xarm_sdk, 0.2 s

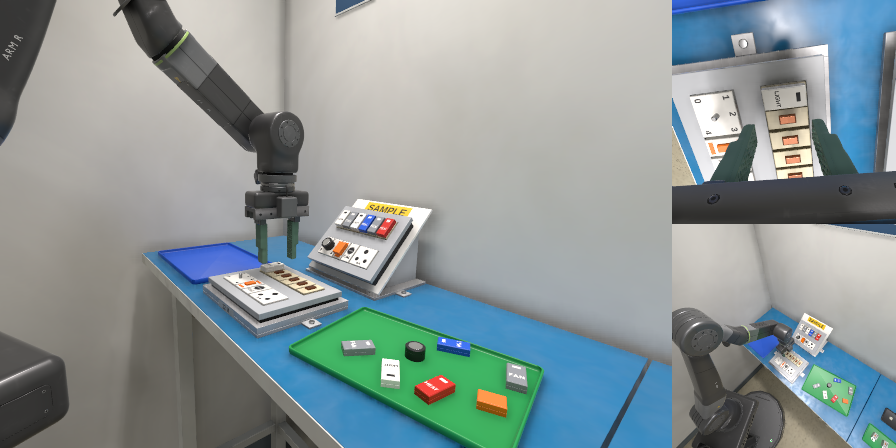R 482 -230 73, 0 0 -100, 88 -47 0, 51. Camera -59 -587 248, 90 40 -17, 41 -91 4
arm.set_servo_cartesian([481.9, -229.9, 73.2, 179.8, 0.2, 61.8])
arm.set_gripper_position(391)

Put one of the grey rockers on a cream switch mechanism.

arm.set_servo_cartesian([448.6, -282.2, 74.4, 179.9, 0.2, 56.3])
